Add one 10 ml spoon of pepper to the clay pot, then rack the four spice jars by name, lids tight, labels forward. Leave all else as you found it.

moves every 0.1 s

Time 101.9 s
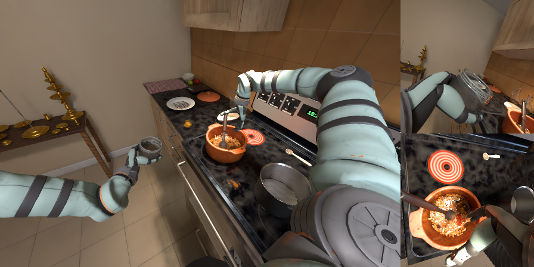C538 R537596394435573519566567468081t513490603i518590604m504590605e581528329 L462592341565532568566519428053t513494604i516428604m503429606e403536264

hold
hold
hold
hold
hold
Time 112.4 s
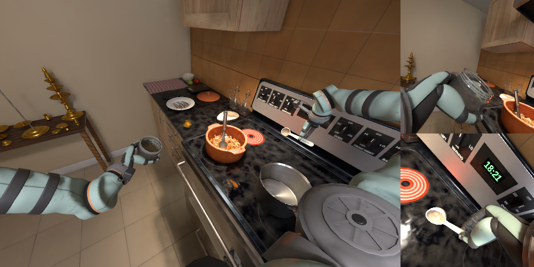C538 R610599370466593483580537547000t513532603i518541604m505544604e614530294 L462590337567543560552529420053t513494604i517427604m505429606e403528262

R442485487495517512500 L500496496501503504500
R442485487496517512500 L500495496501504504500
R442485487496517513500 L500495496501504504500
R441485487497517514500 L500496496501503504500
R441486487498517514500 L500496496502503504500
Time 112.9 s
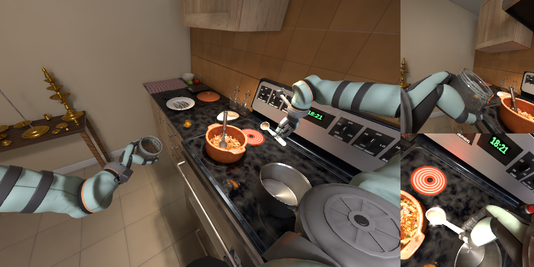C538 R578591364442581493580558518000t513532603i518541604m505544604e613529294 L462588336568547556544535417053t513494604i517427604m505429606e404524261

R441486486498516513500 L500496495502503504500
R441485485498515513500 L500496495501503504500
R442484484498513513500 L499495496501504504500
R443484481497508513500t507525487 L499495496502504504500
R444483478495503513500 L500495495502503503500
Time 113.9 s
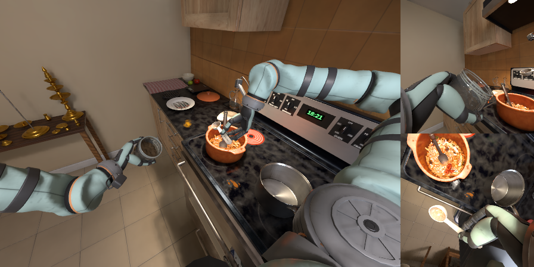C538 R520572339418550472553585496000t514532603i518541604m505543603e605528308 L462585333567554551527546415053t513494604i517427604m505429606e404519259

R460479466483472506500e469495533 L499496496502503503500
R461479466482472505500e464496534 L500496495503503504500
R461480465481472504500 L500496495503503504500
R462480465482471502500 L500495495502503503500
R463482466483472501500 L500495496502504503500
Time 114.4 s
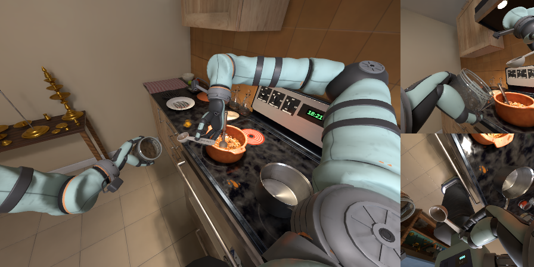C538 R500561319446527420551586495000t514532603i518541604m505543603e584526326 L462584331567556549519551416053t513494604i517427604m505429606e404517257

R462490474485478499500 L500496496503504503500
R464499484488484498500 L499496495503503503500
R473505494493491498500 L500496496502502502500
R485507500497497499500 L501497496502502502500
R495504501
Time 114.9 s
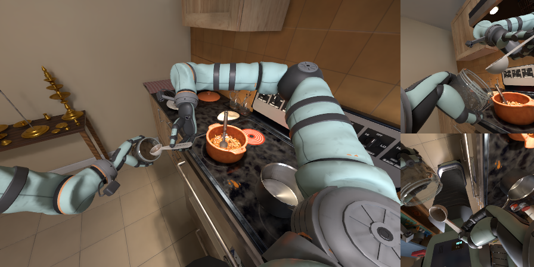C538 R487561314466515407555583493000t514532603i518541604m505543603e562529335 L463583330566557549513555418053t513494604i517427604m505429606e404516256

R500500500500501500500
hold
L500498499
hold
hold
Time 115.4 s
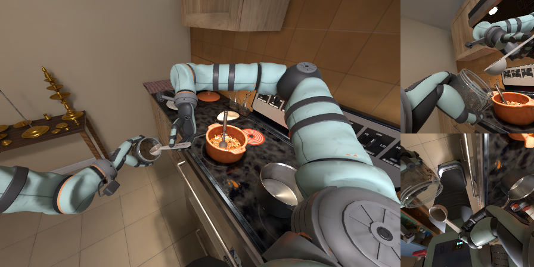C538 R487561314465515408555583493000t514532603i518541604m505543603e561529336 L463583330566557548512556418053t513494604i517427604m505429606e404516256

hold
hold
hold
hold
hold
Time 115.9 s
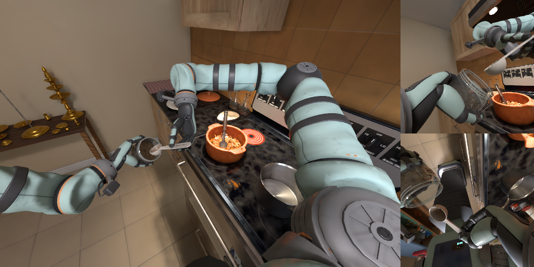C538 R487561314465515408555583493000t514532603i518541604m505543603e561529336 L463583330566557548512556418053t513494604i517427604m505429606e404516256

hold
Rt504526487i498481489
hold
hold
hold
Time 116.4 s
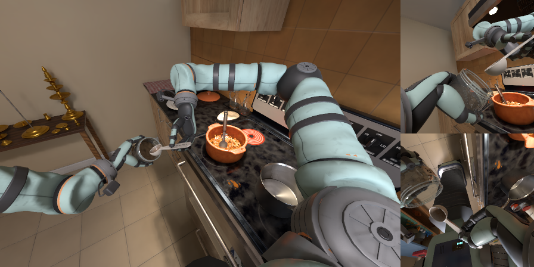C538 R487561314465515408555583493000t514532603i518541604m505543603e561529336 L463583330566557548512555418053t513494604i517427604m505429606e404516256

hold
R499504502500503497500e497498500 L500498499499499501500
R497509506501506494500 L499498500499498502500
R493510507500505494500
R489510506499502496500 L500499499
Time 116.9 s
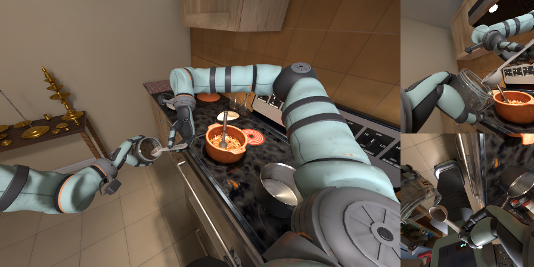C538 R484566318461517410560579489000t514532603i518541604m505543603e558529336 L462583330565559549513555417053t513494604i517427604m505429606e405515257

R487510505499500496500
R487509504499500497500
R489507503499500498500
R492506502
R494505501500501499500
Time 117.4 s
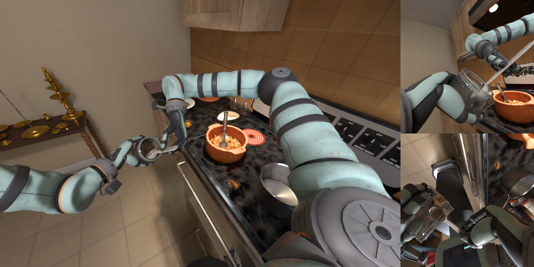C538 R478571320462517409564576488000t514532603i518541604m505543603e550532338 L463583330565558549513555417053t513494604i517427604m505429606e405515257

R494504501
R494504502t505525487i498480488m499493497
R494504502
R493500502500500499500
R493495501m501494497
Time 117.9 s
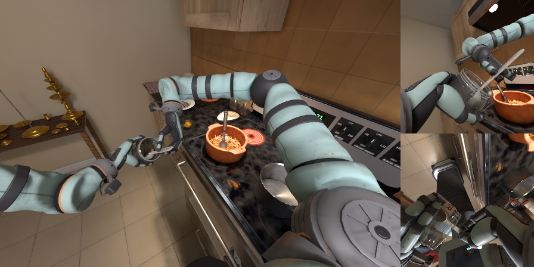C538 R475573322461517409565575487000t513532603i517541604m503543604e546534338 L462583330565558549513555417053t513494604i517427604m505429606e405515257

R493492501
R494491501
R495491501500500501500
R494491501
R494491501501500501500
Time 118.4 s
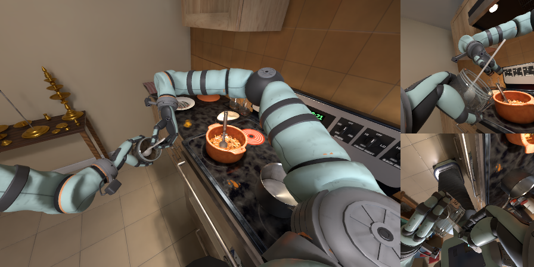C538 R471568324461517409564576487000t515532603i517542604m504542603e542532338 L462583330565558549513555417053t513494604i517427604m504429606e405516257

R495492501501500502500
R499494499502500504500
R503496497503500506500t503525487i498479487
R507496495503500507500
R509495494503500506500
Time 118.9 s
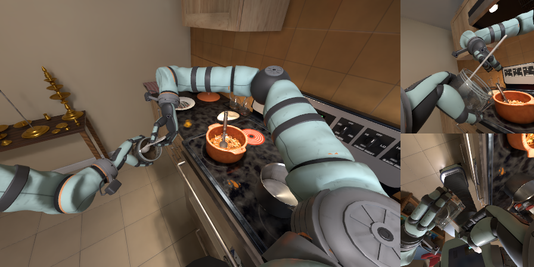C538 R472566323460518410557582491000t515532603i518541604m504542603e545531338 L463583330565558549513555417053t513494604i517427604m505429606e405515257

R510494494503500505500
R510493493502500505500
R510494493503500506500 L499498499499499499500
R510496494504500508500
R510497494505500510500 L500498498499500499500
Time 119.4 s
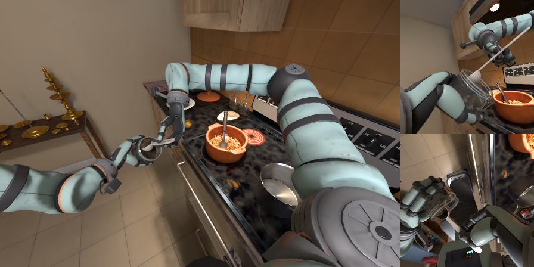C538 R478564321457518411545589496000t515532603i518541604m504542603e556530337 L462583330565558549514554417053t513494604i517427604m505429606e405515257

R510498494506500511500t502525487 L501498498499500497500
R507498495506500511500 L500497499497500493500
R502497497505500510500 L499497499495500489500
R497497500504500509500 L498497499492500484500
R494496501504500509500e503499499 L496496500491500480500
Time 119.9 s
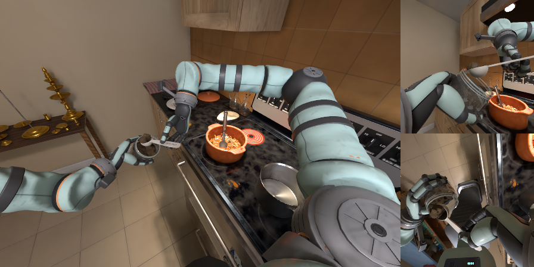C538 R479563320454518413527596505000t514532603i518541604m505542604e564531336 L462582331576548543524541412053t513494604i517427604m505429606e400519255

R493496502504500508500 L496496500490500479500
R492496502504500508500 L497496499490500480500
R491496502503500506500 L498497499490500479500e488517496
R490496503502500504500 L498497499490500478500
R489496504502500503500 L497497500490501478500
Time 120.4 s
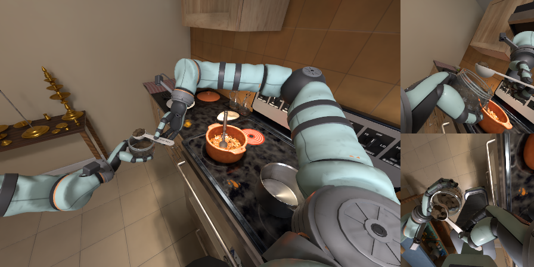C538 R474562322452517414516598511000t514532603i518541604m505543604e564531336 L461580331591521536535510407053t513494604i517427604m505429606e393528252

R489496504502500503500 L497497500490501480500
R493497502 L498498499494500488500
hold
hold
hold
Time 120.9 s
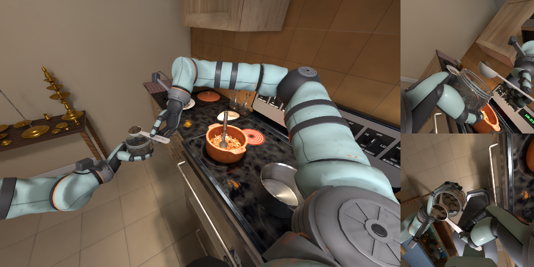C538 R472561324452517414514598512000t514532603i518541604m505543604e562531336 L461579331593510535535498406053t513494604i517427604m505429606e390533250

hold
hold
L500499499
R500499499
hold
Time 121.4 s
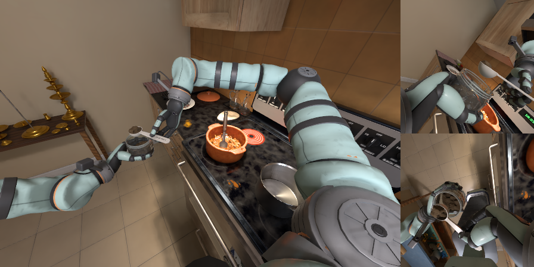C538 R472561324452517414514598512000t514532603i518541604m505543604e562531336 L461580331593510535535498406053t513494604i517427604m505429606e390533251

L501498498
Rt502524488
R501497498
R504492498500498504500
R510487498499496507500
